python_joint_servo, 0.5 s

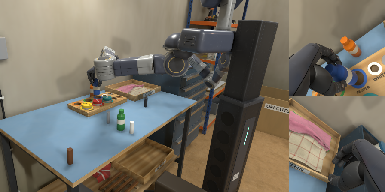R joints 32 55 -49 95 32 -84 17, 594 -158 168, 14 -1 -99, 96 23 13, 24, tips 15 27 124, 21 66 125, 4 66 125, -12 67 122, -27 69 109. L joints 46 82 -84 71 54 -66 48, 652 318 120, 0 0 -100, -95 -31 0, 32, tips 15 -22 124, 24 -69 125, 7 -69 125, -10 -43 56, -22 -41 51. Torso joints 536. Base. Camera -520 827 501, 75 -57 -33, -59 -81 7
right.servo_j([0.558, 0.960, -0.857, 1.657, 0.564, -1.464, 0.296])
right.gripper.move(0.024)
right.move_thumb(0.015, 0.027, 0.124)
right.move_index(0.021, 0.066, 0.125)
right.move_middle(0.004, 0.066, 0.125)
right.move_ring(-0.012, 0.067, 0.122)
right.move_little(-0.027, 0.069, 0.109)
left.servo_j([0.805, 1.424, -1.465, 1.241, 0.936, -1.156, 0.831])
left.gripper.move(0.032)
left.move_thumb(0.015, -0.022, 0.124)
left.move_index(0.024, -0.069, 0.125)
left.move_middle(0.007, -0.069, 0.125)
left.move_ring(-0.010, -0.043, 0.056)
left.move_little(-0.022, -0.041, 0.051)
torso.move(0.536)
base.move(0.000, 0.000, 0.000)

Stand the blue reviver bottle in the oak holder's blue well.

left.servo_j([0.783, 1.400, -1.475, 1.236, 0.904, -1.138, 0.850])
left.gripper.move(0.018)
left.move_thumb(0.016, -0.038, 0.120)
left.move_index(0.023, -0.060, 0.123)
left.move_middle(0.006, -0.061, 0.123)
left.move_ring(-0.011, -0.043, 0.055)
left.move_little(-0.021, -0.041, 0.051)
